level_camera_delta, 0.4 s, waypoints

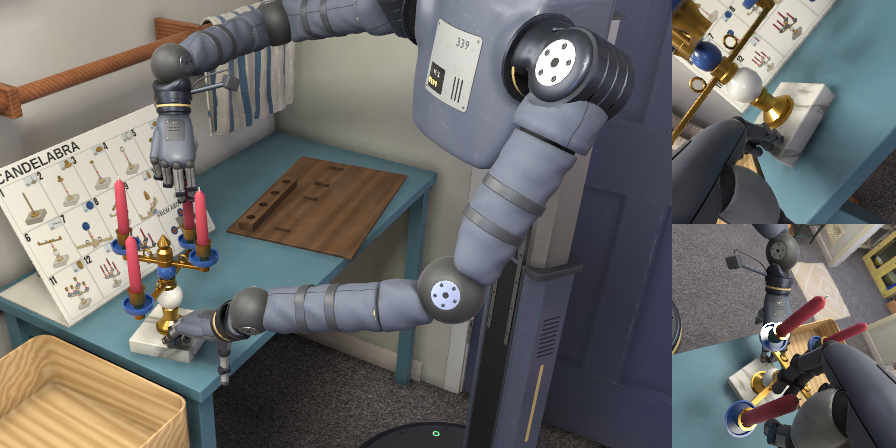R -254 609 1192, -3 98 20, 12 20 -97, 25, tips 15 27 124, 24 67 125, 7 67 125, -10 40 67, -22 39 60. L -211 851 1010, -20 98 5, 70 18 -69, 96, tips 15 12 123, 21 -105 124, 3 -107 125, -13 -107 122, -28 -104 102. Base. Camera 882, 1 49 87, 100 -3 0

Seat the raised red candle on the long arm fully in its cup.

R498500500500500500501t500500500i500500500m500500500r500500500l500500500 L502507499498500497491t500500500i499507502m501506502 B500500500
